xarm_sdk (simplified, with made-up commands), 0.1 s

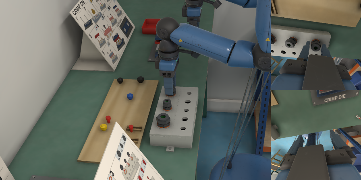R 315 -158 130, 0 0 -100, 0 -100 0, 94. L 372 142 72, 0 0 -100, -6 -100 0, 42. Base. Camera 181 1307 857, 22 -80 -55, -97 -21 -8
right.set_servo_cartesian([315.0, -158.5, 130.3, 180.0, 0.0, 0.0])
right.set_gripper_position(850)
left.set_servo_cartesian([371.9, 142.2, 71.6, -179.8, 0.2, -3.3])
left.set_gripper_position(380)
base.move(0.0, 0.0, 0.0)

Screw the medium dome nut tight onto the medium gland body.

right.set_servo_cartesian([315.1, -158.5, 130.3, 180.0, 0.0, 0.0])
left.set_servo_cartesian([372.0, 142.2, 71.5, -179.8, 0.2, -4.4])
left.set_gripper_position(48)
base.move(0.0, -0.2, 0.0)
